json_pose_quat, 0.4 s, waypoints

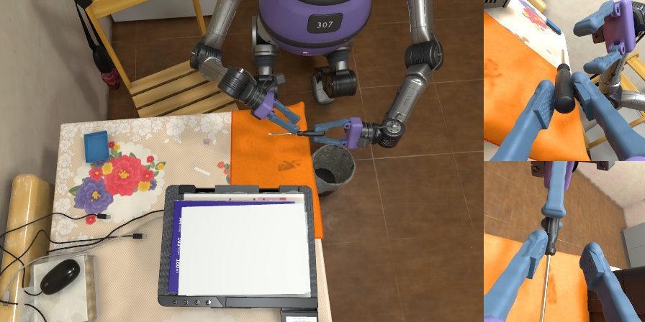R 564 -160 133, 44 78 -44, 84 -19 51, 36. L 583 -85 92, -9 -100 -3, -55 3 84, 15. Camera 1012 -321 1142, -32 0 -95, 7 100 -2
{"right": {"position": [0.564, -0.160, 0.133], "rotation": [0.122, -0.572, -0.626, -0.515], "gripper": 0.036}, "left": {"position": [0.583, -0.085, 0.092], "rotation": [0.676, 0.677, -0.237, 0.169], "gripper": 0.015}}

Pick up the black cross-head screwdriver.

{"right": {"position": [0.576, -0.191, 0.177], "rotation": [0.134, -0.671, -0.505, -0.525]}, "left": {"position": [0.572, -0.154, 0.108], "rotation": [0.651, 0.619, -0.295, 0.325], "gripper": 0.000}}
